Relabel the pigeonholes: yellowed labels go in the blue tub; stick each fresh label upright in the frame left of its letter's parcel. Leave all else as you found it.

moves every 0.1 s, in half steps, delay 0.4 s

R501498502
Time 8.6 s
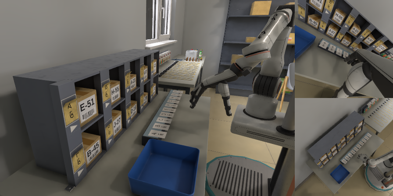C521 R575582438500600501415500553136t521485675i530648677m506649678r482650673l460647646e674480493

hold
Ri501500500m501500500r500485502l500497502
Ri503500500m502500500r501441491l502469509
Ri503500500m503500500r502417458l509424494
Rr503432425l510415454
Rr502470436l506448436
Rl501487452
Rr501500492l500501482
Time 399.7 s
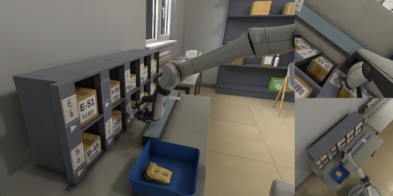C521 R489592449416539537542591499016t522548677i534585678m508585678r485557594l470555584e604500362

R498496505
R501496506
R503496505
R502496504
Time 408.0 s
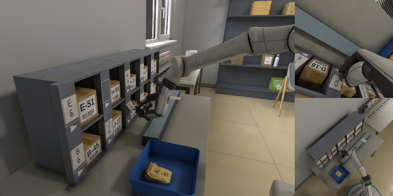C521 R492592450416545529537588470000t521556676i534574678m509575678r486557591l470556583e603502368

R482510504503500510500
R488514503507500519500
R490516503510500526500
R494516501511500528500
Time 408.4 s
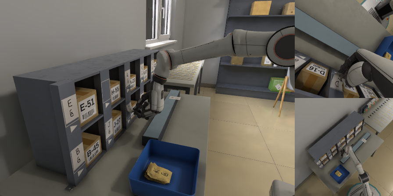C521 R489594451422557527548581467000t521556676i534574678m509575678r486557591l470556583e596507373

R496514502509500524500
R501508502507500514500
R503500501503500507500
hold
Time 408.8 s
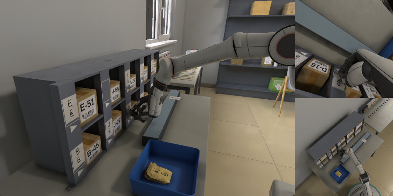C521 R485597452414541530533590471000t521556676i534574678m509575678r486557591l470556583e599505371

R504498498501500502500
hold
hold
R500498500
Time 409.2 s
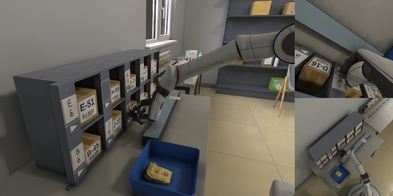C521 R485597452411534531527593474000t521556676i534574678m509575678r486557591l470556583e600504370

R498498501498500501500
R496498502
R495498503
R495496503
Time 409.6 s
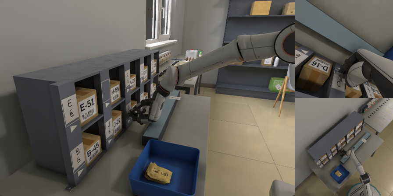C521 R485598452411534531526593474000t521556676i534574678m509575678r486557591l470556583e600504370

R493496503m499500500
R502498499500500500500
Rm500500501
hold
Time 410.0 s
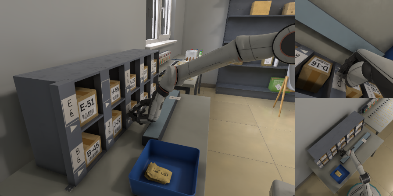C521 R484598453411534530526593473000t521556676i534574678m509575677r486557591l470556583e599505371

hold
hold
hold
R497496499
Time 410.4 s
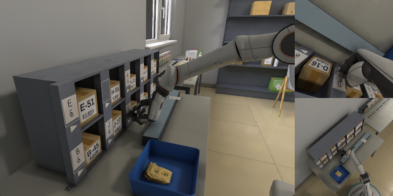C521 R484598453411534530526593473000t521556676i534574678m509575678r486557591l470556583e599505371

R494496501
R492496502
R492498502
R492498502
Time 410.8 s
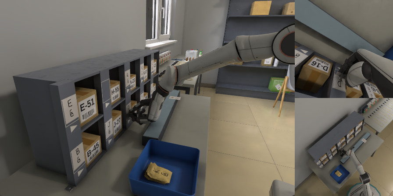C521 R484598453411534530526593473000t521556676i534574678m509575678r486557591l470556583e599505371

hold
hold
R492500502
R492502502m500499500
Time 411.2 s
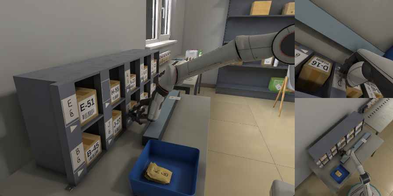C521 R484598453411534531526593473000t522557676i534574678m509576678r486557591l470556583e599505371

R492504502i500501500m500501500
R491506500t500497500i500502500m500502500
R491506500498498496500t500496500i500503500m500503500
R493506499497498493500t500495501i500503500m500503500
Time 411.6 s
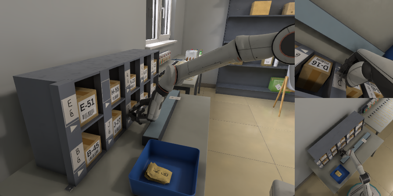C521 R483597453411534531526593473000t522558676i534574678m509577679r486557591l470556583e599505371

R495504498497500493500t500487502i500511500m500510500r500500501l500500501
R496504497497500493500t500478502i500515500m499516499r500500502
R497502495491498482500t500473502i500513500m499517498l500500501
R501500493489498472500t500470503m499516498l501500501
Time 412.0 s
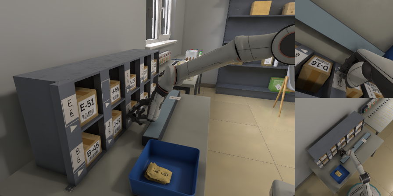C521 R483598453412536530528592473000t522557675i534577678m509580679r486557591l470556583e598505372

R499496498491500478500t499473503m500506500
R498494501495500485500t498477503m501498501
R498498501t498478503m501496501
R496498502498500496500t498479503m500496501
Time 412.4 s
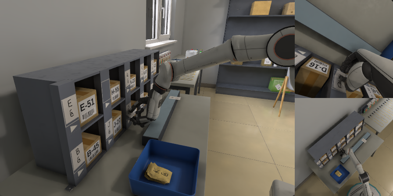C521 R484599452417548528539586468029t523544674i534593678m508597677r486557593l469555584e596507373

Rt498480503
R495496503
R493496503502498499500t498482503
hold
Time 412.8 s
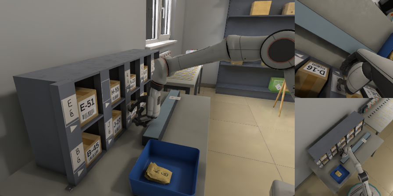C521 R486600451421555527545582465035t522538675i534593678m509594678r486557593l470555584e594509374

Rt498483504
Rt498484503
hold
Rt498484502
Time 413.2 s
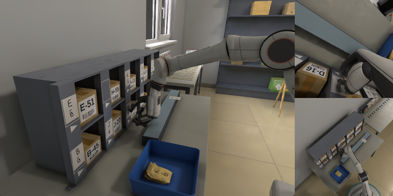C521 R486600451421555527546582465035t522537676i534593678m509593678r486557593l470555584e594509374

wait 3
R498492501497498493500
R504488500495498485500
R506484499492498479500
R504484500492500479500t499499501i500497500m500497500
R504486503t500510499i500495500m500495500
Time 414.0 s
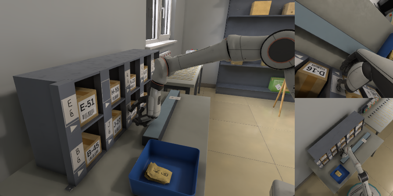C521 R486599451421556527546582465034t522537677i534593678m509593678r486557593l470555584e593509374

R504490505498500496500t501513499i500495500m500494500
R506498508t501512499i500495500m500495500
R503506510499500498500t500504499i500499500m500499500
R500512509498500492500t500503499i500498500m500499500r500500499l500500499
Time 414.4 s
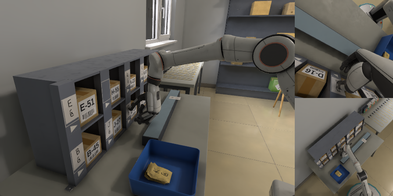C521 R488597451430567524557573462037t520533678i534591678m509591678r486557593l470555584e589513377

R498514510495500485500t500503500r500500501l500500501
R495514509493500481500t500502500r500500499l500500499
R491514509494500483500t500502500m500499500
R479506508496500491500r500500501l501500500
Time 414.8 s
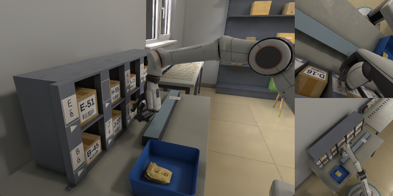C521 R489598453431569523559571461020t521545677i534587678m509586678r486557593l470555584e587516379

R472498502r500500501
R488498479l500500501
R503500461t498496501
R495496476t498496501
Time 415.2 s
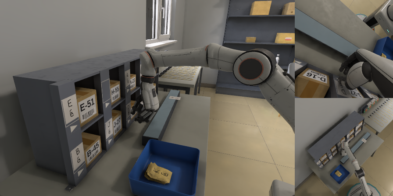C521 R488601455441578519567561458016t522548677i534585678m509585678r486557593l470555583e579527385

R482494500
R490500485t500499500
R503502461
R494500474503500505500t499495501
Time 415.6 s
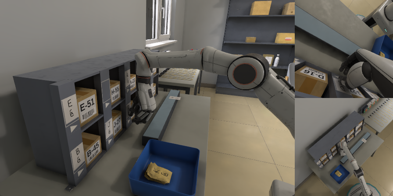C521 R485601450441578519567561458015t521549677i534585678m509585678r486557594l470555585e579525382

R486496502504500509500t500499500
R502478504503500512500
R520460495504500513500
R508468498505500515500t500494502
